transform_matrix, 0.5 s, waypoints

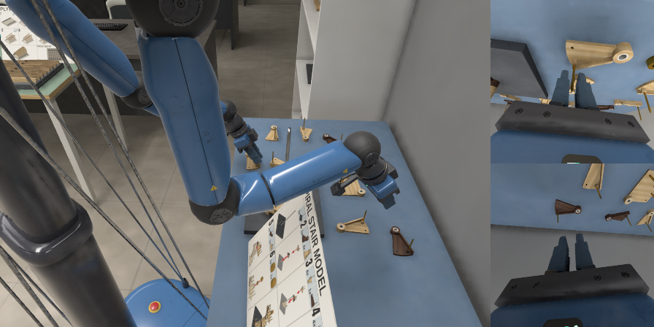R 455 -479 934, 43 -30 -85, 58 82 0, 16. L 573 -9 777, 23 -44 -87, 89 47 0, 16. Base. Camera -225 -547 1544, 62 46 -64, 59 -81 -2
right matrix: -0.698 0.575 0.427 0.455 0.491 0.818 -0.300 -0.479 -0.522 0.001 -0.853 0.934; gripper: 0.016
left matrix: -0.404 0.885 0.231 0.573 0.768 0.465 -0.441 -0.009 -0.498 -0.001 -0.867 0.777; gripper: 0.016
base: 0.000 0.000 0.000

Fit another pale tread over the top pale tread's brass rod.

left matrix: -0.404 0.885 0.231 0.573 0.768 0.465 -0.440 -0.010 -0.497 -0.001 -0.868 0.777; gripper: 0.000
